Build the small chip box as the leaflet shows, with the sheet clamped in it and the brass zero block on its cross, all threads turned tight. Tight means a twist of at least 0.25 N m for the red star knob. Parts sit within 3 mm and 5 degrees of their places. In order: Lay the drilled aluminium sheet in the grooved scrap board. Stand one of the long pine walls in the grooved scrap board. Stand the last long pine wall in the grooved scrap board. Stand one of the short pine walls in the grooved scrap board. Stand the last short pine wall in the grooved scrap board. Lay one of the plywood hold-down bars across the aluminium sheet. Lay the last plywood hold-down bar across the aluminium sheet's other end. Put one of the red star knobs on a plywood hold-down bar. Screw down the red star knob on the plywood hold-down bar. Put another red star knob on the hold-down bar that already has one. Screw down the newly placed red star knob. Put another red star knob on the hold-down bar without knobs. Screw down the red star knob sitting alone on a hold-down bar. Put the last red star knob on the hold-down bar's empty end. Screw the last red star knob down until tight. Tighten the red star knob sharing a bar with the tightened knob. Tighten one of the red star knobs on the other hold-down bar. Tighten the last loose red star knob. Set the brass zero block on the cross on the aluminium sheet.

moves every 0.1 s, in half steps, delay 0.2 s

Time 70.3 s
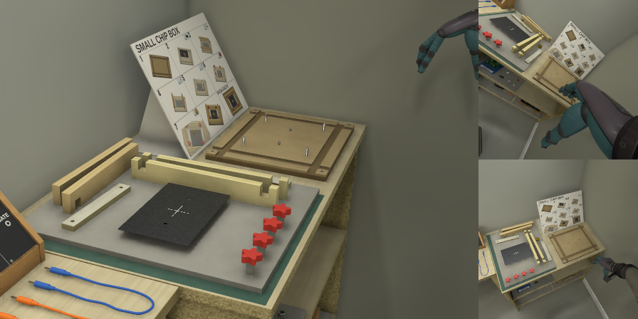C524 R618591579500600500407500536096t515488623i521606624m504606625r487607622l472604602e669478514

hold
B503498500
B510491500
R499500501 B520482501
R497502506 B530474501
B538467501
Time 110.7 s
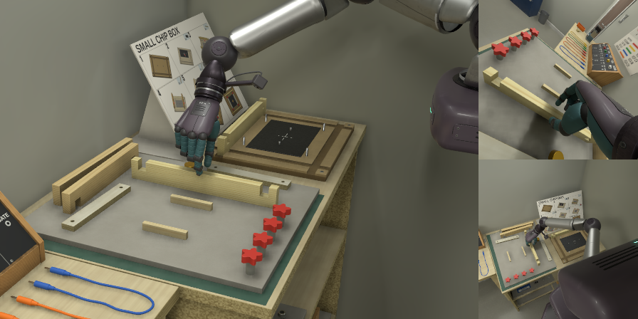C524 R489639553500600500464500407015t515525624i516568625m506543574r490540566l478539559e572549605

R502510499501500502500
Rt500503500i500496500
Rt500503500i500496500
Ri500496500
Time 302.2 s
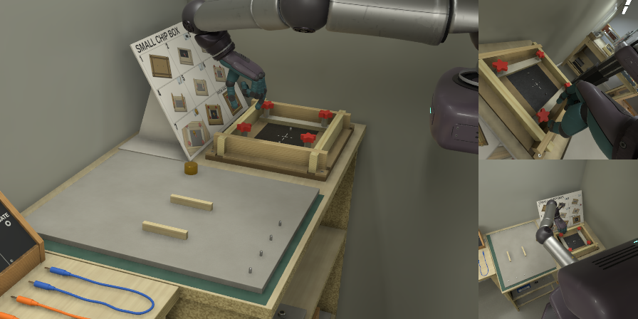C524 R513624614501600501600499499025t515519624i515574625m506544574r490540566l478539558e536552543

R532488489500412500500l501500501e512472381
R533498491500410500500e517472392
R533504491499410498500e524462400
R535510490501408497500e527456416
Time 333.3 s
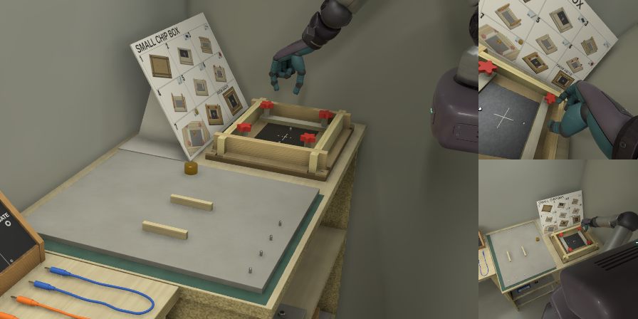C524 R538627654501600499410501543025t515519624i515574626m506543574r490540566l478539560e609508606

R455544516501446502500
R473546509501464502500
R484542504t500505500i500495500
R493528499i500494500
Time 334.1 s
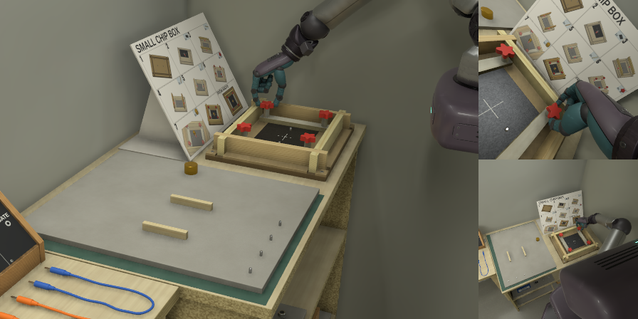C524 R527638658500600500400500501018t515523625i515569626m506543574r490540566l478539560e605530615

Rt501515497i502486496m500500498r500500498l501501498
Rt503526492i504477491m500500497r500500497
Rt503530490i504473489m500500497l501501497
Rt504530489i505471488m500500497r500500497
Ri505473488m500500497r500500497l500500498
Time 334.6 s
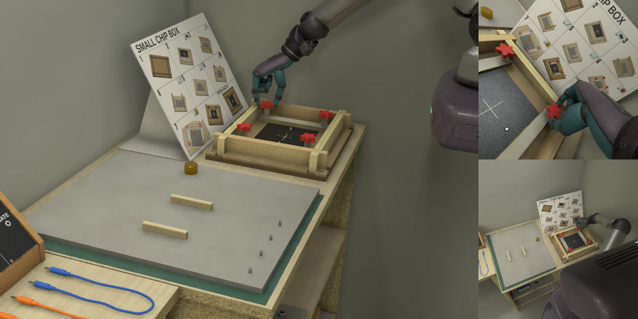C524 R527639658500600500400500502014t515526624i515566625m506543572r490540564l479539558e605530615

Rt505528489i506471487m500500497l500500498
Rt505529489m500500497r500500497l500500498
Ri505470487m500500497l500501498
hold
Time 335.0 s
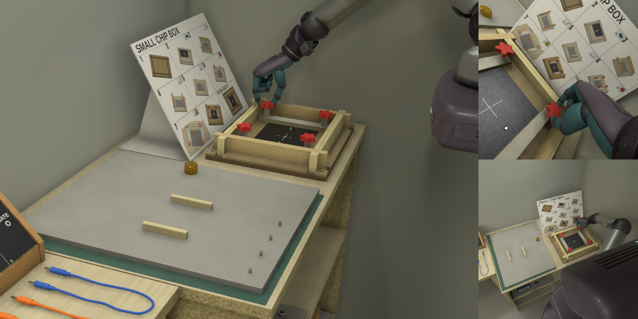C524 R527639659500600500400500502009t514530623i516563624m506543569r490540561l479540556e605530616

R501498493500512500500t506530488m500500497r500501497l500501498
R501498493500540500500
R503498492500566500500
R505498491500584500500i505470486m500501499r499501499l500501498
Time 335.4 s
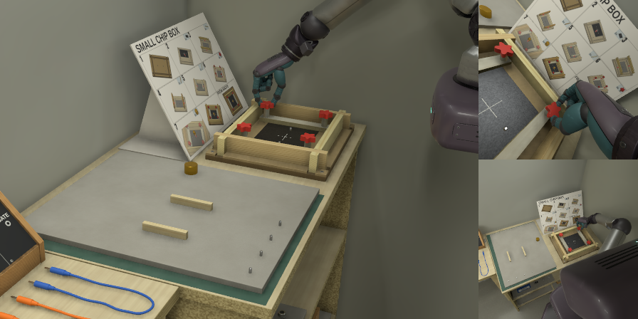C524 R527639659500600500400500503008t514530623i516563625m506543565r490541559l479541553e605530615

R505498491500590500500
R505498491500592500500
R504498490500594500500t509531488i506470487m500501499r500501499
R504498490500594500500
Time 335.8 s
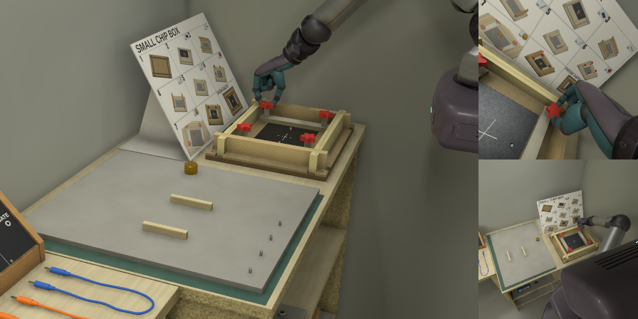C524 R528639658500600500409500542009t512530623i515563625m506544563r490542556l478542551e601522611

R504498490500590500500
R503498490502580499500
R503500490502570499500
R501498491502564499500
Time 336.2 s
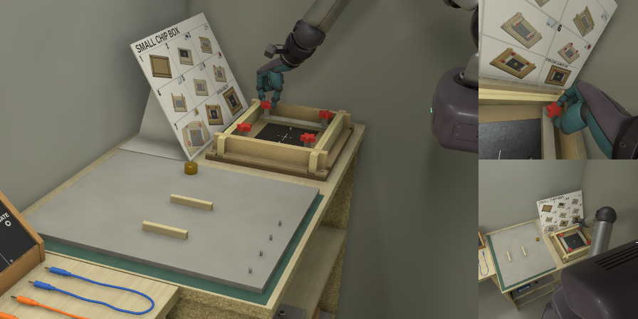C524 R529639658500600499441501581009t513531623i515564625m506545562r490543556l478542551e580515598

R499498492500564500500e327612307
R496496491502566499500e351650312
R496494491502568499500
R496494489502570499500
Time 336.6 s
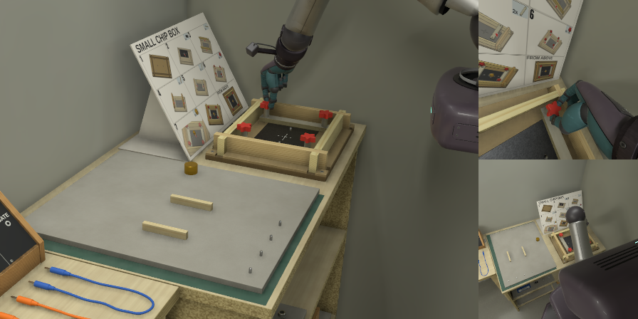C524 R529639658500600499476501597008t516531624i515564625m506545562r490543556l478542551e552523573

R496494489502570499500
R496494491502570499500
R494494491502570499500t505528488i506467485
R494494491502570499500
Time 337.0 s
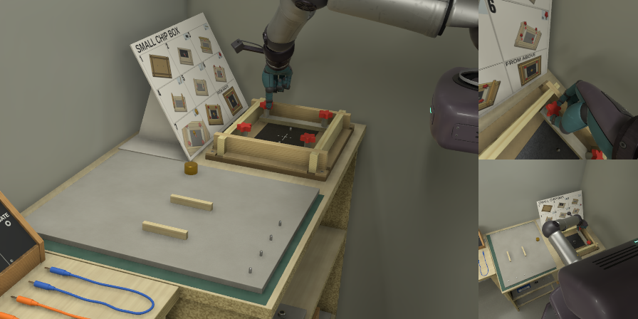C524 R529639657500600499513501599008t516532624i515564626m506545562r490543556l478542551e538546551

R494494491500568500500
R494494491500568500500
R495494493500568500500e511540539
R494494491500568500500e513534553
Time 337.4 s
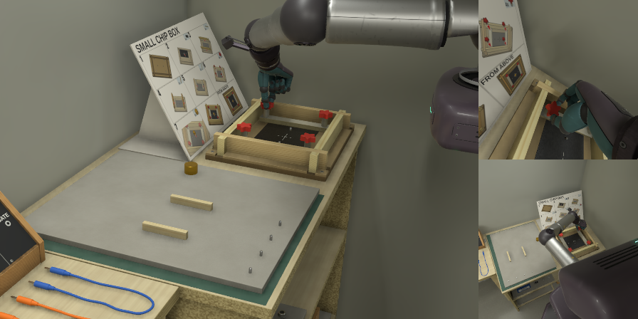C524 R529639656500600500549500587008t515532623i516565626m506545562r490543556l478542551e537561548

R495494493500568500500
R495494493501568502500
R495494493501568502500
R495496493501568502500
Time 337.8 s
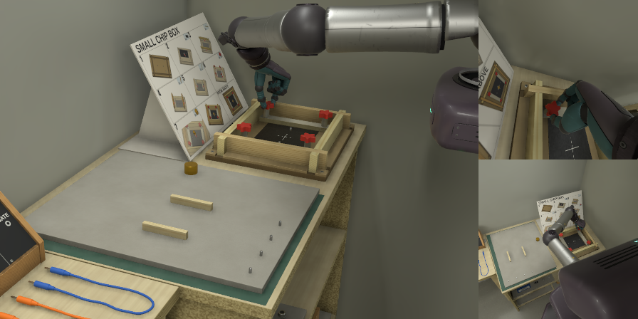C524 R529639656501600500578500563008t516532624i516565626m506545562r490543556l478542551e539567555

R495494493500560500500
R496494495500548500500
R498494494498532501500
hold
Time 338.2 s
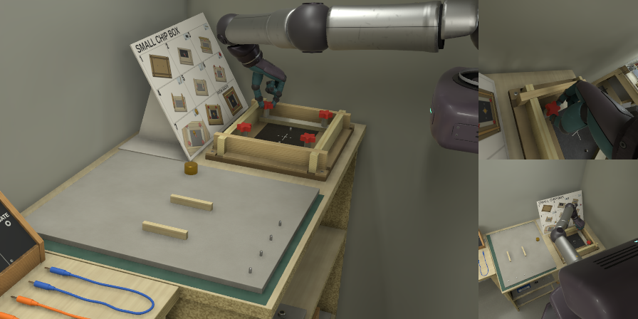C524 R528639656501600501595499530008t517532624i517564626m506545562r490543556l478542551e543568568

hold
hold
hold
R503498497500500500500
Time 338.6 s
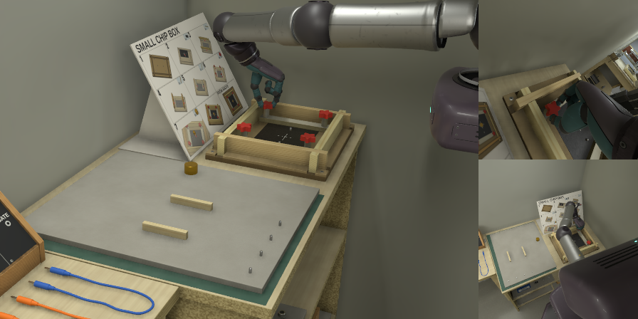C524 R528639656501600500599499517008t517531624i517564626m506545562r490543556l478542551e546568574

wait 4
R501498497
hold
hold
Rt503526490i504470487
Rt501512497i501486496
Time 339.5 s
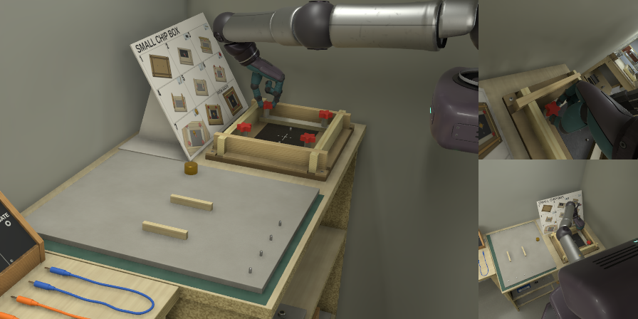C524 R528639656501600500599499517009t517531624i517564626m506545562r490543556l478542551e546568575

Rt500499500i500501500
Rt500498500i500503500
Rt501496500i501504500
Rt500493500i500506500m500499504r500498502l500499501
Rt499493500i499506499m500499506r500498506l501498505
Rt498496500r500499505l500498504
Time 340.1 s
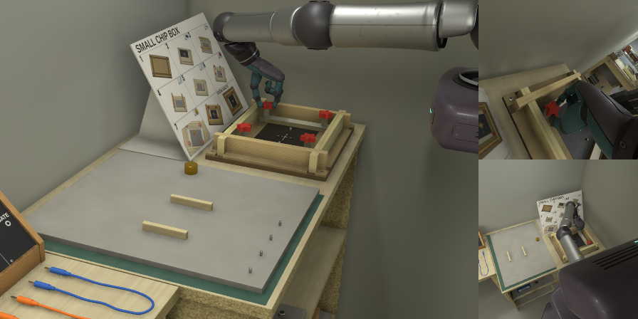C524 R528639656501600500599499517014t517527624i517568626m506545562r490543556l478542551e546568575

Ri499501499m500500506r500499504l501498504
R502490499i499499500m500500506r500500502l500499504
R500478496501500502500r500500502l501499504
R499468496r500500502l500500503
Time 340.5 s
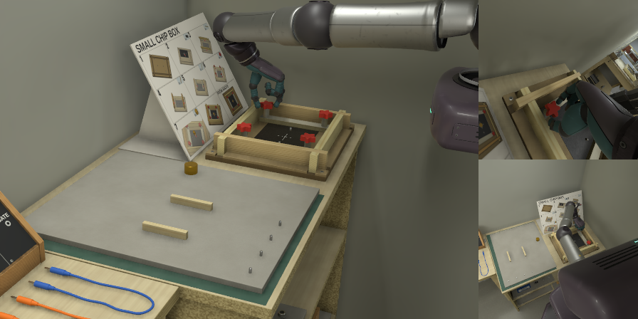C524 R528639656501600500599499517021t515522624i515572625m506544570r490540561l478539556e546568575

R499464496m500500501r500500502
R501472497500480500500r500500502
R502482499500450500500r500500502
R504488499500422500500r500500502
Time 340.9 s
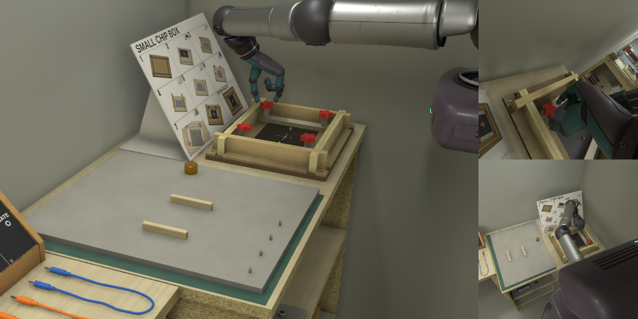C524 R527635655500600500598500517021t515522624i515572625m507544573r490540564l478539559e545566573

R506492498500408500500e461484382
R508494499500402500500
R507496501502400499500
R506498504502400499500
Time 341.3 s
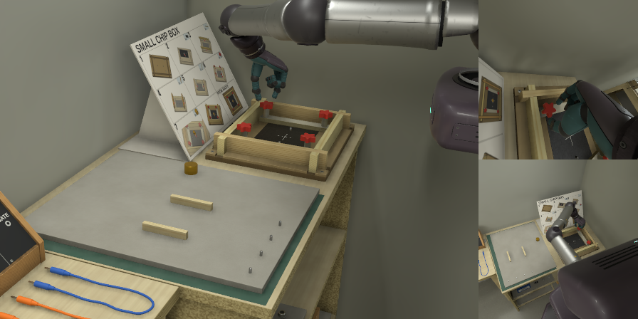C524 R528633655499600499583501555021t515522624i515572625m507544574r490540566l478539559e539562560

R505500502502400499500
R506500504502402499500e503410490
R506500504503402501500
R507500506502408499500
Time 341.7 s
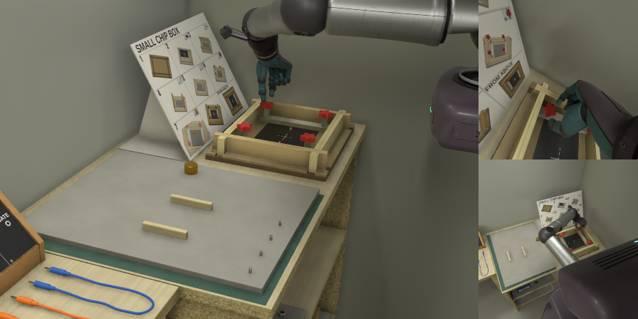C524 R528633656500600499541501591021t515522624i515572625m507544574r490540566l478539559e536555548

R506498504502416499500
R504498505502422499500
R501498504503428501500
R500494504503430501500
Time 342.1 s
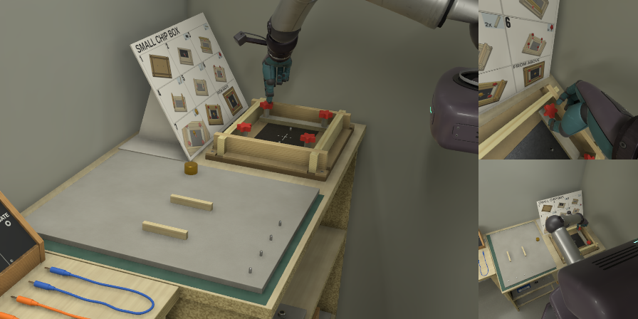C524 R529634656500600499492501600021t515522624i515571625m507544574r490540566l478539559e541533556

R497492503503432501500
R494490502501426502500
R494490502501420502500
R493490505501412502500
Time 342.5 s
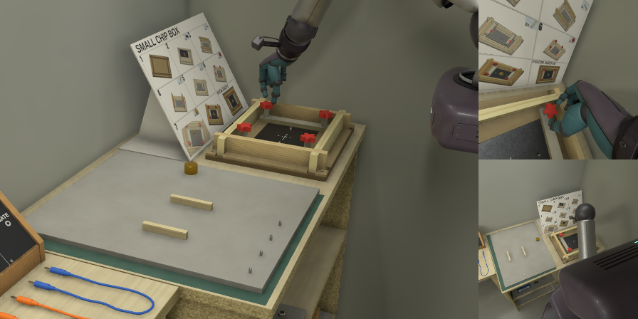C524 R529634657501600499455501589021t515522624i515571625m507544574r490540566l478539559e565513582

R496494506501406502500e642536600
R500498504499424503500
hold
R501508497498478501500
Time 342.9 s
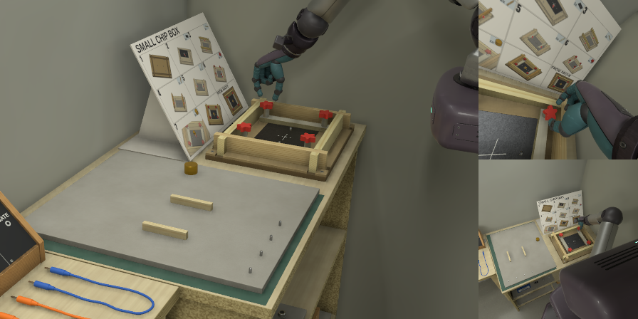C524 R528633658501600500419501558021t515522624i515571625m507544574r490540566l478539559e590513602

R500514496
R500520496
R503520497
R504520499
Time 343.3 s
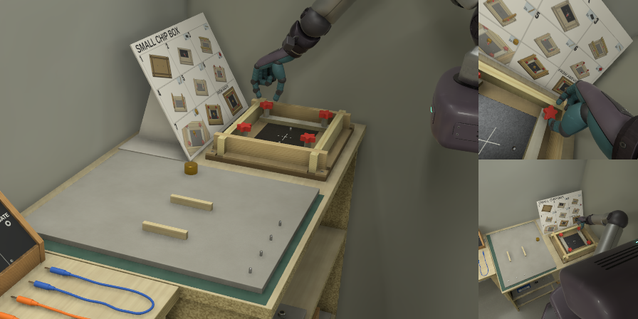C524 R528634658501600500411501546021t515522624i515571625m507544574r490540566l478539559e597517608

R503518497t500502500i500499500
R501512497t500504500i500496500
R501506497
Rt500499500i500496500
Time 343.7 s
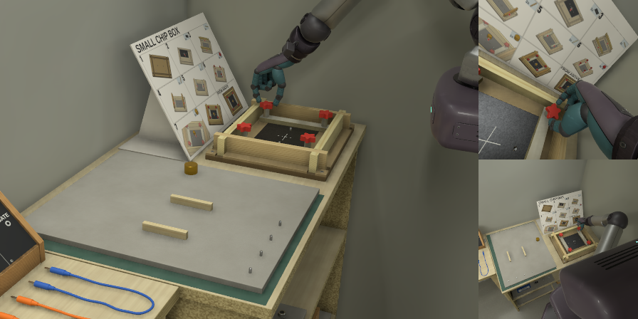C524 R528637658501600500411501546020t515523624i515571625m507544574r490540566l478539559e598519609

Rt500502500i500498500
Rt501515497i502487497m500500499r500500498l501500499
Rt503527492i504476492m500500497r500500497l501500497
Rt504532488i505471488
Rt504530489i505471488m500500497r500500497
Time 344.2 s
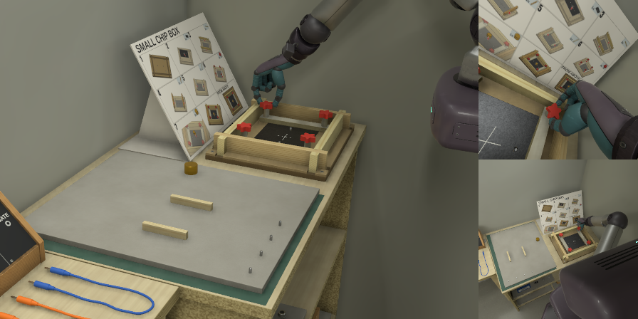C524 R528638658501600500411501546016t515525624i515568625m507544573r490540565l479539559e598520609

Rt505528489i504470487m500500497r500500497l501501498
Ri504471488m500500497l501501498
R498498494498500501500t505528489m500500497r500500497l500501498
R497498493i504472488m500500497l500500498
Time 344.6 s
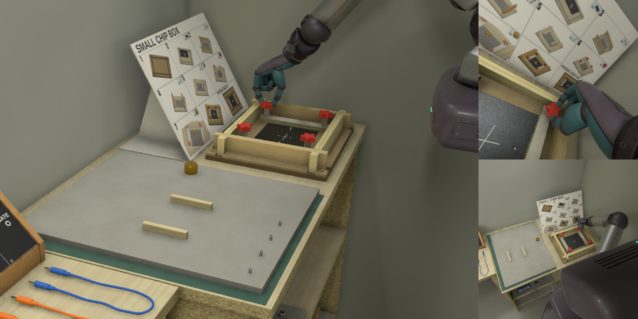C524 R528638659501600500411501546009t514530623i516564624m507544569r490540561l479540555e598520610

Rt505529489m500500497r500501497l500500498
hold
R499498492500506500500t507529488i504472488m500500497r500501498l500501498
R499498492500524500500
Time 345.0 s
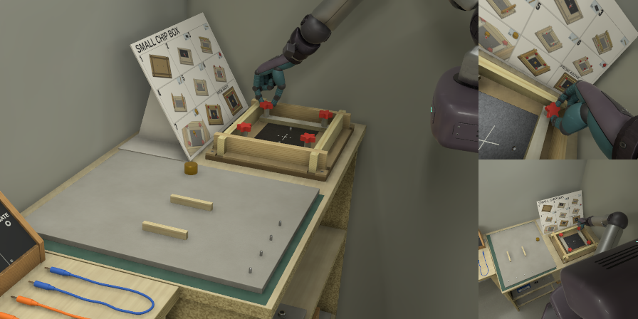C524 R528638659501600500411501546009t513530623i517564624m507544565r490541559l479540553e598520610

R499498492500544500500i505471488m500501498r499501498
R499498492500558500500
R500498489500566500500
R500500489500568500500t509530488r500501499l500501500
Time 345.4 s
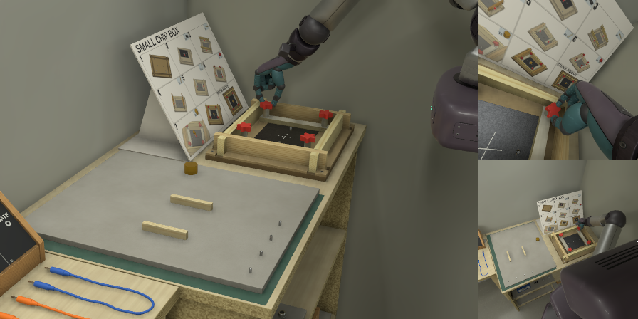C524 R528638658501600499419501558009t513530623i515564624m507544563r490542557l479541551e595519608

R500500489500568500500
R500500489500566500500
R500500489500562500500
R500500489500562500500
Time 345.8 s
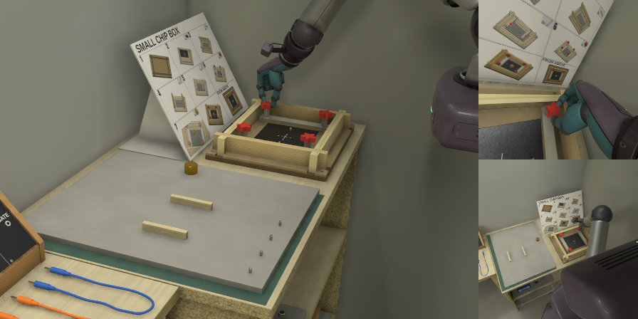C524 R529638658500600499446501584009t513531623i515564625m507545562r490542556l478542551e579515597

R498498490500562500500e332602320
R496498489502564499500
R496496489502566499500
R496496489502566499500
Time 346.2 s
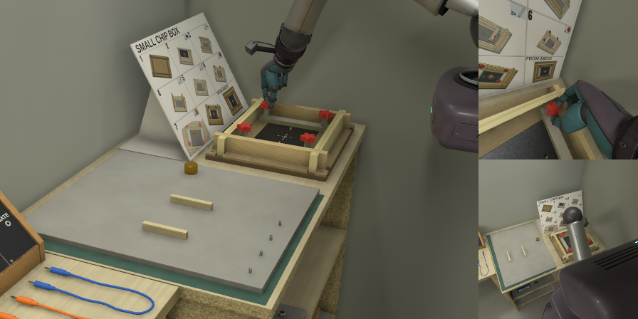C524 R529639657500600498477502597008t514531623i515565625m507545562r490543556l478542551e553522574

R496496489502568499500
R496496489502570499500
R496496489502570499500
R496496489502570499500
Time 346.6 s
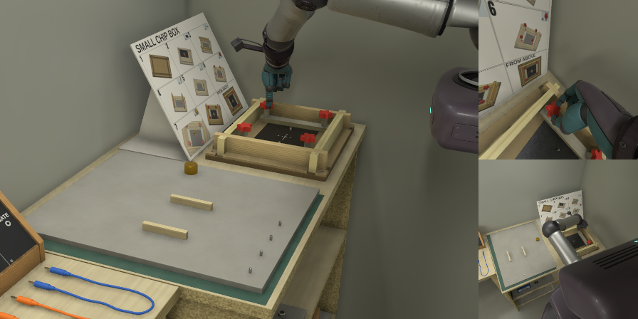C524 R529638657499600499513501599008t513532623i515565625m507545562r490543556l478542551e538544552

R496496489500570500500
R497496488500570500500t511527489i506468486
R497498488500570500500e508548531
R497498488500560500500e509538533
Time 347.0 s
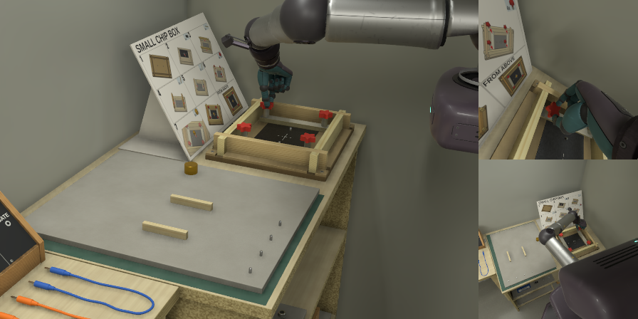C524 R529638657499600500549501587008t511533623i515566625m507545562r490543556l478542551e536559548

R498498490500548500500
R498498490498536501500t514526489
R498498490498530501500
R497498488498526501500t516526489i503467485
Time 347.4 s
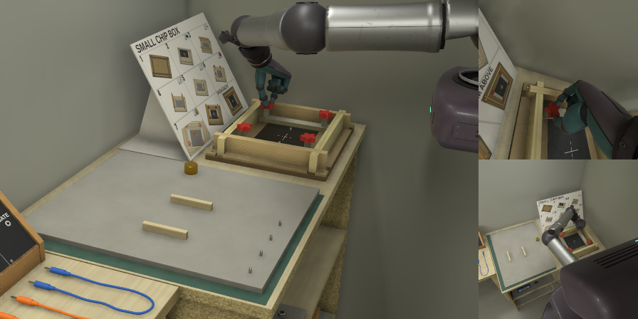C524 R528638657499600501573500568007t509534622i518566626m507545562r490543556l478542551e538565552

R497498488498526501500
R497498488498526501500
R496498489498526501500t518526489i503467485
R496498489500526500500
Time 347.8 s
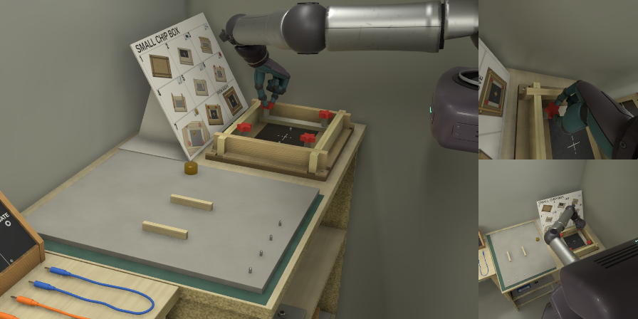C524 R528638656499600500581500558006t509534622i519566626m507545562r490543556l478542551e539566556

R497500488500526500500
R501498497500498500500t519525489i504468486
hold
hold
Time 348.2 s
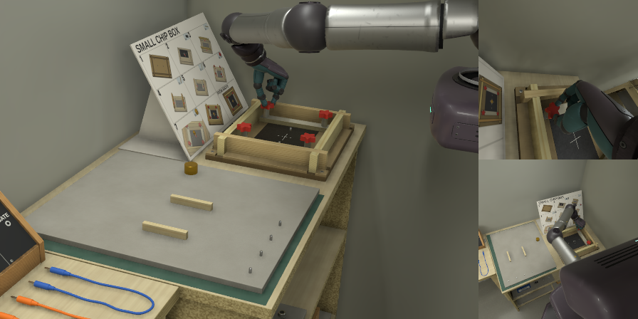C524 R528638657499600501588500548006t509534622i516566626m507545562r490543556l478542551e540566560

hold
hold
Rt516522491i503472488
Rt507509498i500488497
Rt500499500i500501500
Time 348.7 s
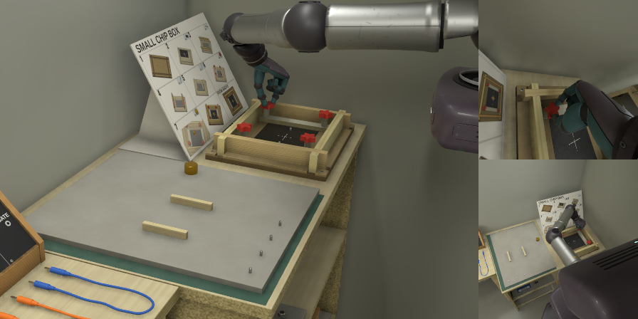C524 R528638657499600500585501553006t511534623i516566626m507545562r490543556l478542551e540566559

R500498496t501498500i501503500
Rt502496500i501504500
Rt504489501i500507500m500499504r500500503l501498502
Rt505487501i498507499m500499506r500499504l500499502
Rt506487501i498504499m500500507r500498507l501498506
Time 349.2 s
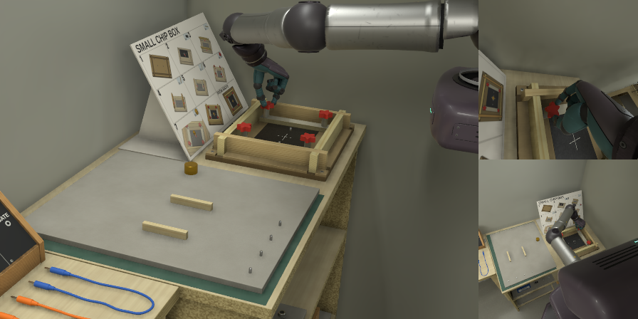C524 R528638656499600500585501553011t510531623i517570626m507545562r490543556l478542551e540566559

R502498499t503493501m500500506l500500504
R502480499t501498501m500500506r500500504l500499502
R502458499r500500502l500500502
R501420497r500500502
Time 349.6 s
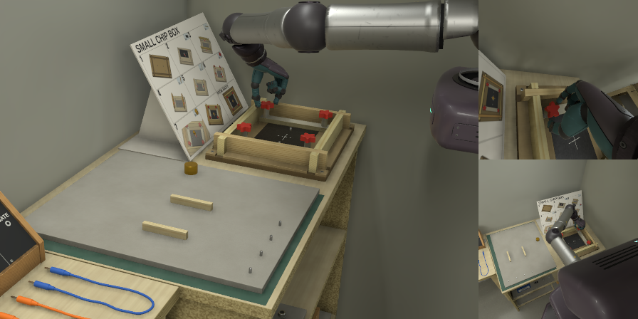C524 R528638656499600500585500552027t516517624i516575625m507544571r490541563l478540556e540566559

R498392490r500500502e492448480
R478398457500498500500r500500502l500500502
R456428417500496500500
R432468381500494500500
